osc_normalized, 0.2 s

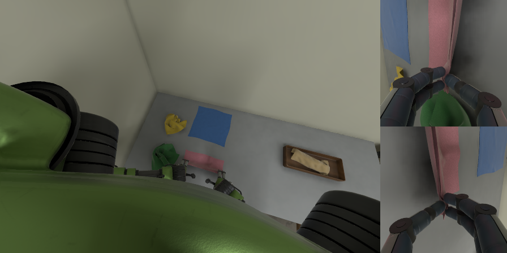R 228 -135 859, 66 0 -75, 75 0 66, 0, tips 0 -6 145, 12 8 147, -12 9 147. L 227 95 858, 66 1 -75, -75 -1 -66, 0, tips 0 10 145, 12 -6 147, -12 -5 147. Base. Head 18 66. Camera 87 18 1783, 39 13 -91, 30 -95 0

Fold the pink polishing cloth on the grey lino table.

[-0.086, 0.001, -0.063, -0.003, -0.028, 0.012, 1.00, 0.000, 0.000, 0.000, 0.000, 0.000, 0.000, 0.000, 0.000, 0.000, -0.087, -0.005, -0.063, -0.002, -0.030, -0.011, 1.00, 0.000, 0.000, 0.000, 0.000, 0.000, 0.000, 0.000, 0.000, 0.000, 0.000, 0.000, 0.000, 0.000, 0.000]
